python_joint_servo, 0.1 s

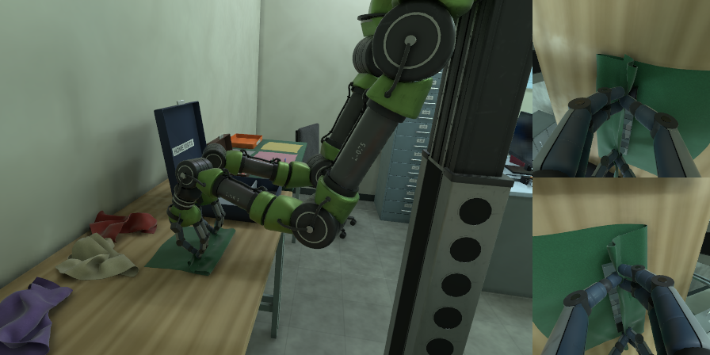R joints -16 15 89 -5 -81 -163, 535 -81 858, -31 3 -95, -95 0 31, 0, tips 0 -8 145, 12 4 146, -12 3 147. L joints -18 15 88 -5 -81 -161, 534 64 859, -30 -4 -95, 95 1 -30, 0, tips 0 6 145, 12 -4 146, -12 -4 147. Torso joints 663. Base. Camera 219 847 1356, 15 -94 -31, -98 -18 5
right.servo_j([-0.283, 0.253, 1.550, -0.080, -1.421, -2.847])
right.gripper.move(0.000)
right.move_thumb(0.000, -0.008, 0.145)
right.move_index(0.012, 0.004, 0.146)
right.move_middle(-0.012, 0.003, 0.147)
left.servo_j([-0.318, 0.259, 1.544, -0.095, -1.417, -2.802])
left.gripper.move(0.000)
left.move_thumb(0.000, 0.006, 0.145)
left.move_index(0.012, -0.004, 0.146)
left.move_middle(-0.012, -0.004, 0.147)
torso.move(0.663)
base.move(0.000, 0.000, 0.000)

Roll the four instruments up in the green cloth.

right.servo_j([-0.306, 0.160, 1.652, -0.130, -1.299, -2.825])
right.gripper.move(0.001)
right.move_thumb(0.000, 0.014, 0.133)
right.move_index(0.012, -0.011, 0.138)
right.move_middle(-0.012, -0.016, 0.137)
left.servo_j([-0.345, 0.172, 1.638, -0.157, -1.305, -2.773])
left.move_thumb(0.000, -0.014, 0.133)
left.move_index(0.012, 0.012, 0.138)
left.move_middle(-0.012, 0.012, 0.138)
